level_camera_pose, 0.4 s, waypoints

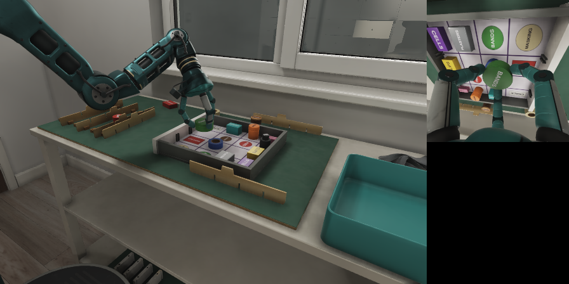R -26 301 769, 20 98 0, -44 9 89, 53, tips 0 -35 152, 29 17 152, -30 18 152. Base. Camera 407, 0 43 90, 100 -1 0
R493575442520598500456509589053t500500500i500500500m500500500 B500500500

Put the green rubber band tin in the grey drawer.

R492578429520598496470510595038t500505499i495497499m506494498
